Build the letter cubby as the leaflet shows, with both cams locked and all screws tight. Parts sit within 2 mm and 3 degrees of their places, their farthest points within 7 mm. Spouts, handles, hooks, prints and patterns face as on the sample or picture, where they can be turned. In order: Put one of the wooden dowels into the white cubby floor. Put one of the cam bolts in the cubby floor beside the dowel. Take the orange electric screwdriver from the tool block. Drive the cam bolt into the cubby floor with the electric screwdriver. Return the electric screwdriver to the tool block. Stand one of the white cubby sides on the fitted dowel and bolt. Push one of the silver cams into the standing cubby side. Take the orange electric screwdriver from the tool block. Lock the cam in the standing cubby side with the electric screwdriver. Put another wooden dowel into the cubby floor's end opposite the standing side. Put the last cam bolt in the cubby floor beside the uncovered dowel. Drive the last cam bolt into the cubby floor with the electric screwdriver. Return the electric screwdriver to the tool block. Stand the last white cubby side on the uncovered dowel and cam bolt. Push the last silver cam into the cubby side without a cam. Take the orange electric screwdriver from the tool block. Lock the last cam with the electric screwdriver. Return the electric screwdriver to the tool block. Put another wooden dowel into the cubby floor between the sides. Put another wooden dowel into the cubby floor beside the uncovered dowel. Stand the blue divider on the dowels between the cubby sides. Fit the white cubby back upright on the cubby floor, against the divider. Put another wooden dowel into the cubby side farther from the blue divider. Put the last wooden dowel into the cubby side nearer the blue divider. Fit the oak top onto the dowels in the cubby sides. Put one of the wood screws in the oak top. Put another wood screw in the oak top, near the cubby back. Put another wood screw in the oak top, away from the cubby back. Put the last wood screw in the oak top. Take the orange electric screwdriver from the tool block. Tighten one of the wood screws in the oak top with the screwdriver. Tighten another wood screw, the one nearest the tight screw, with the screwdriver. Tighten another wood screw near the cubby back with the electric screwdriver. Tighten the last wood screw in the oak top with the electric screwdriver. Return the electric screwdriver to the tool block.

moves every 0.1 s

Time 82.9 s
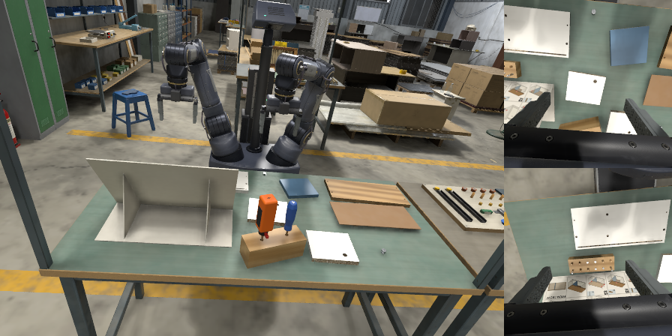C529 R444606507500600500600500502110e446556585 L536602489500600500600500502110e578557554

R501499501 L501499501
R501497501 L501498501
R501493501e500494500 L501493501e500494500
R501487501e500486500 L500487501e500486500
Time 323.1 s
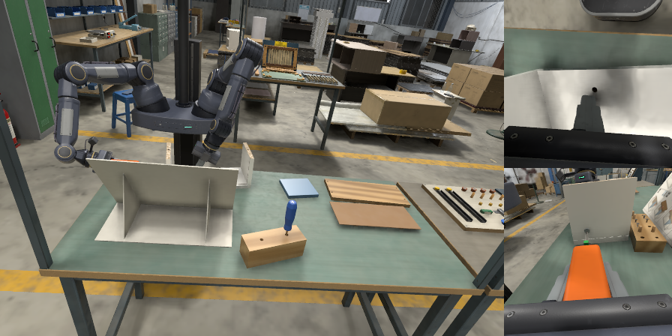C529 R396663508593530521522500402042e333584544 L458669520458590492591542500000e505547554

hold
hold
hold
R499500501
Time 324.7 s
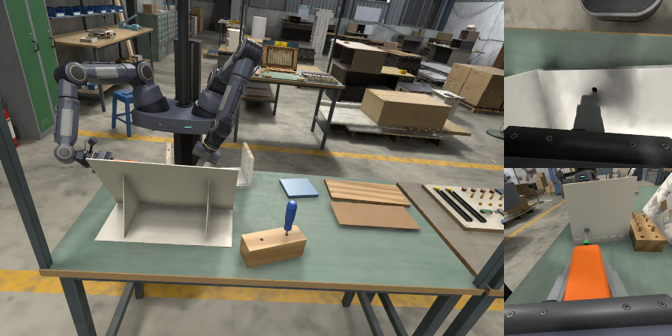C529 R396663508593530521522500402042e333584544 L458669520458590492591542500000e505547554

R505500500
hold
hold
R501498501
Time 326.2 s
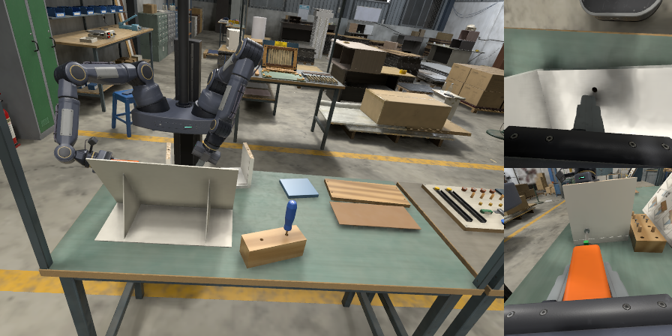C529 R396663508593530521522500402042e333584544 L458669520458590492591542500000e505547554

hold
hold
R504500501
R508500502
R511501502
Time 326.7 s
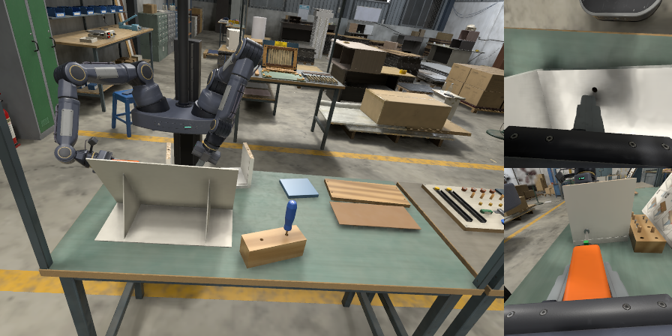C529 R396663508594529520521500402042e333584544 L458669520458591492591542500000e505547554

R513501503
R513501503
hold
hold
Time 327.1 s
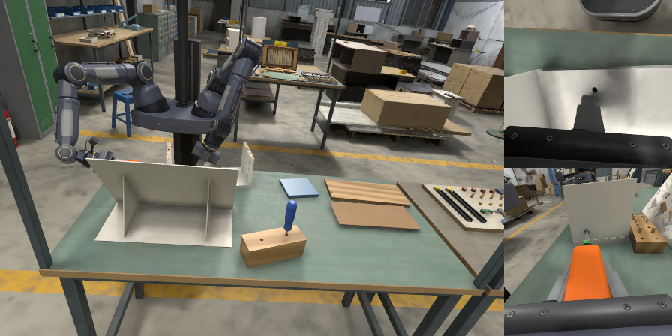C529 R396663509594529520521500402042e333584544 L458669520459591492591541500000e505546554

hold
hold
hold
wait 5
R510501503
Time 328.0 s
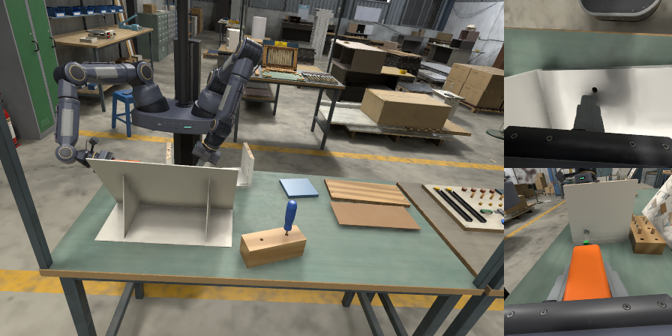C529 R397663508594529520521499402042e333584544 L459669520459591492591541500000e505547554

R505500502
R499500501
R498500500
hold
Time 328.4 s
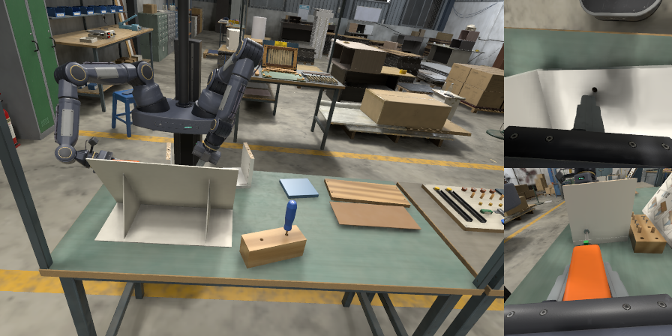C529 R396663508593529521522500402042e333584544 L459669520458590492591542500000e505547554

R500500501
hold
R499500500
R495499499
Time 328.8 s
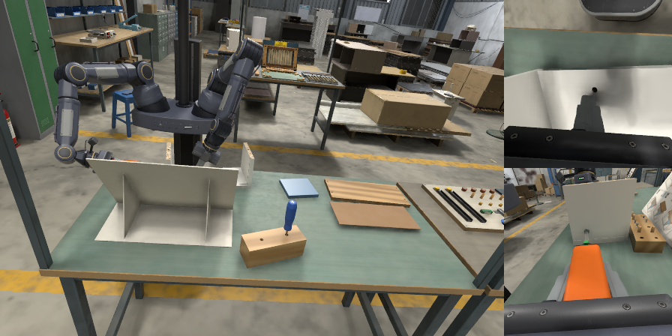C529 R396663508593529521521500402042e333585544 L459669520458591492591542500000e505547554

R490499499
R487498498
R488498497
R493498498 L499508501
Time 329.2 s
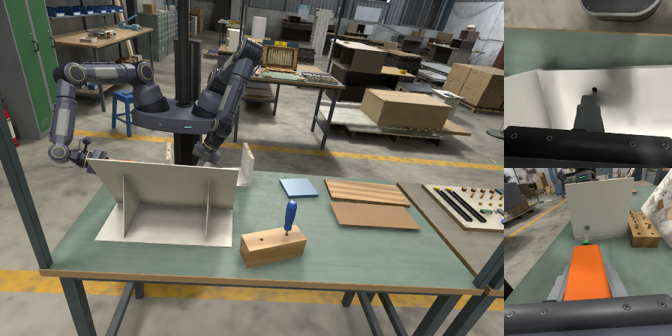C529 R390663507593530521522500402042e332585544 L459669520458591492591542500000e505547554

L499502501
L499501501
hold
hold
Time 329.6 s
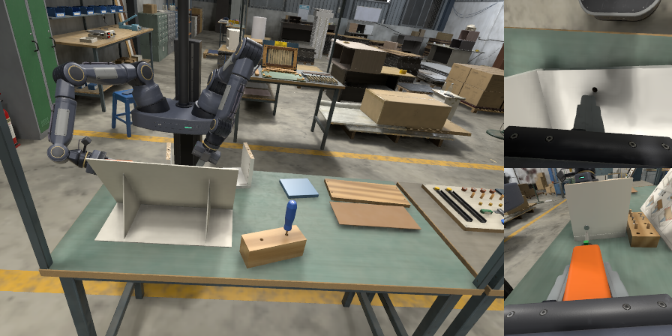C529 R390663507593530521522500402042e332585545 L459669520459591491591541500000e504546554

hold
R495493498492498503500 L499492501
R491485494484496506500 L499481501
R488478493480495509500 L500472501
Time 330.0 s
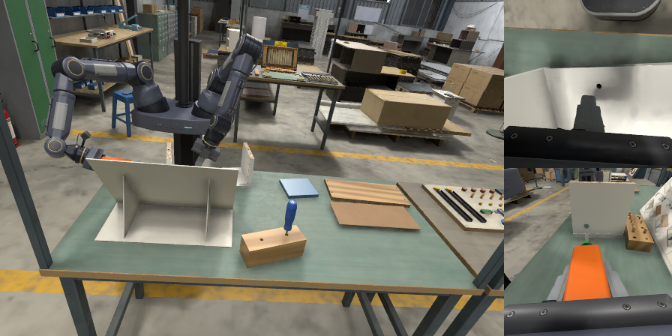C529 R388659505590538519526487404042e331579546 L458664520459591491591541500000e504543556

R487475492477493511500 L501466501
R487474492476491512500 L500459501
R487473491476490512500 L500451500
R487473492478489512500 L500449501
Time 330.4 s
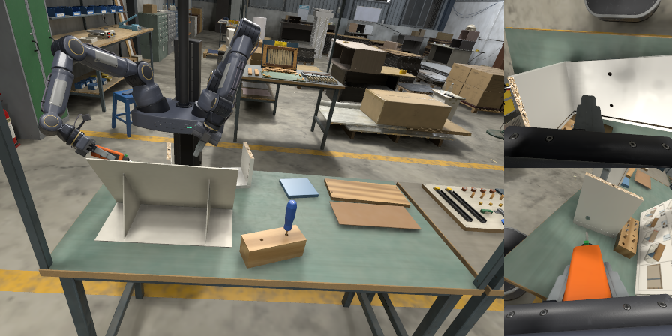C529 R382648501580559513543460419042e332562551 L458645520459591491591541500000e501530568

R487473492478488512500 L500450501
R487472492479487513500 L500458501
R487472492480487513500 L500468501
R487472492480486514500 L501483501
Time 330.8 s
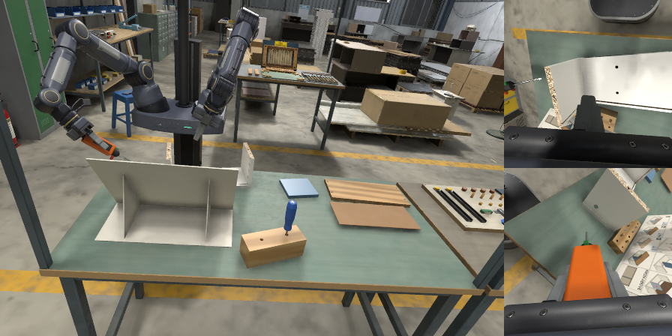C529 R376636497565576505565448445042e335548558 L458628520459591491591541500000e499522580

R487472492481485514500
R487472492482484515500
R486471491483484515500
R486471491484483516500
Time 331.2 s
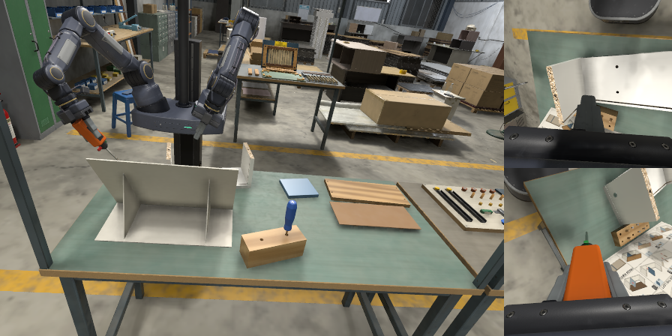C529 R370624493546589496586454477042e339537564 L458628520459591491591541500000e499521581

R486471491485482516500 L500500501
R485471491486482516500
R484472491488482517500
R483473490489481518500
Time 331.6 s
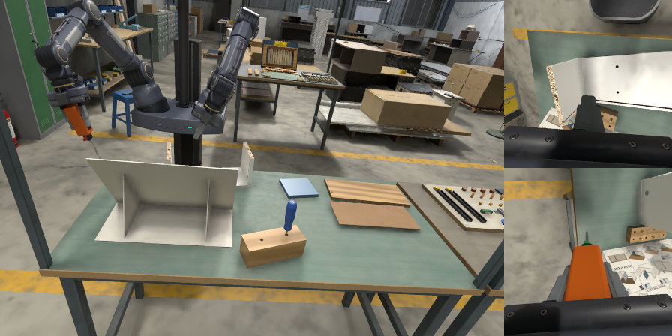C529 R364612488525596487597477511042e343531570 L458628520459591491591541500000e499521581

R482474489490482517500
R483480489492485515500
R484486490494487513500
R491494495497493507500
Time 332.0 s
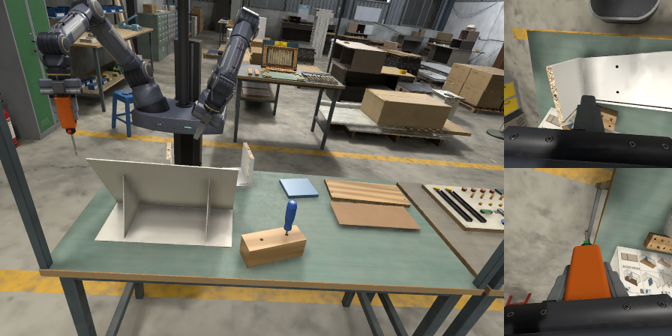C529 R356605483508598480594499533042e346528571 L458628520459591491591541500000e499521581

R497497499499498502500
hold
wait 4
R500499502
hold
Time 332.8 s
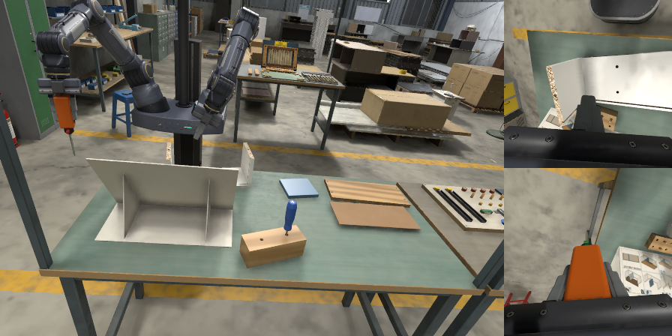C529 R356605483508598480594499534042e346528571 L458628520459591491591541500000e499521581

hold
hold
B500502500
B501506500
B502512500
